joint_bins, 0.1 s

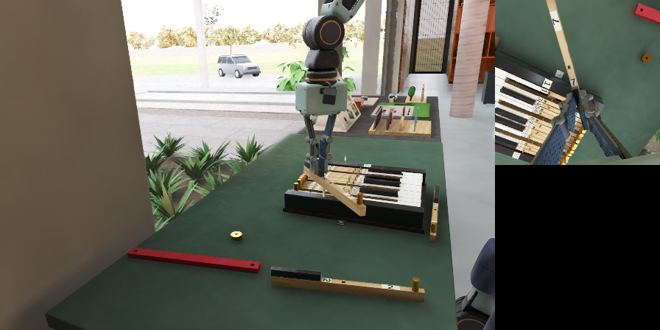R joints 16 34 35 118 -32 36 -91, 450 94 130, 2 0 -100, 75 66 2, 9. Torso joints 445. Base. Camera 243 867 405, 42 -85 -32, -90 -43 -5

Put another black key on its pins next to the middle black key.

126 123 120 134 136 123 152 0 128 128 128 128
